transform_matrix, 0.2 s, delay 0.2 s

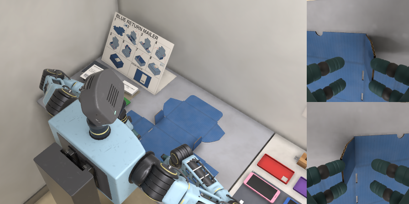R 275 -116 64, 0 25 -97, 0 97 25, 33, tips 19 -24 108, 19 25 110, -19 25 110, -19 -24 108. L 276 127 67, 0 -25 -97, 1 97 -25, 32, tips 19 23 108, 19 -25 110, -19 -25 110, -19 23 107. Base. Camera -309 -546 1410, 48 43 -77, 66 -75 0
right matrix: -1.000 0.002 0.001 0.275 0.002 0.968 0.253 -0.116 0.000 0.253 -0.968 0.064; gripper: 0.033; thumb: 0.019 -0.024 0.108; index: 0.019 0.025 0.110; middle: -0.019 0.025 0.110; ring: -0.019 -0.024 0.108
left matrix: -1.000 0.005 0.002 0.276 0.005 0.967 -0.253 0.127 -0.003 -0.253 -0.967 0.067; gripper: 0.032; thumb: 0.019 0.023 0.108; index: 0.019 -0.025 0.110; middle: -0.019 -0.025 0.110; ring: -0.019 0.023 0.107
base: 0.000 0.000 0.000

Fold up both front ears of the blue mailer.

right matrix: -1.000 0.001 0.000 0.275 0.001 0.928 0.372 -0.067 0.000 0.372 -0.928 0.066; gripper: 0.034; thumb: 0.019 -0.025 0.109; ring: -0.019 -0.024 0.109
left matrix: -1.000 0.008 0.000 0.276 0.007 0.919 -0.393 0.080 -0.003 -0.393 -0.919 0.064; gripper: 0.034; thumb: 0.019 0.025 0.109; index: 0.019 -0.025 0.109; middle: -0.019 -0.025 0.109; ring: -0.019 0.025 0.109
